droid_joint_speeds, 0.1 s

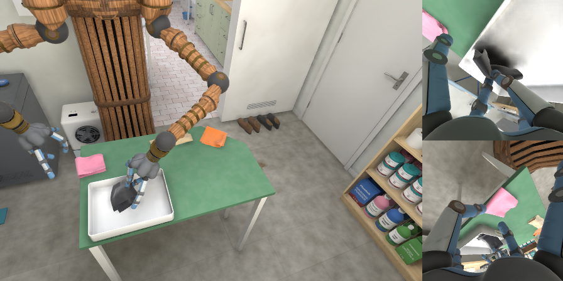R joints 87 80 -105 127 90 -70 -52, 476 -327 976, 0 38 -93, 1 93 38, 46, tips 0 -33 179, 146 0 157, 0 33 179, -146 0 157. L joints 35 72 -98 89 96 -53 -43, 710 -33 938, 0 -59 -81, 0 81 -59, 0, tips 0 9 183, 116 0 177, 0 -10 184, -115 0 177. Torso joints 405. Base. Camera 1384 13 1860, -64 30 -70, 34 94 9

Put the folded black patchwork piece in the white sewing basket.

[0.00, 0.00, 0.00, 0.00, 0.00, 0.00, 0.00, 0.76, 0.000, 0.000, 0.000, 0.000, 0.000, 0.000, 0.000, 0.000, 0.000, 0.000, 0.000, 0.000, 0.00, 0.02, -0.05, 0.02, -0.08, 0.01, 0.05, 1.00, 0.000, 0.000, 0.000, 0.000, 0.000, 0.000, 0.000, 0.000, 0.000, 0.000, 0.000, 0.000, 0.000, 0.000, 0.000, 0.00]
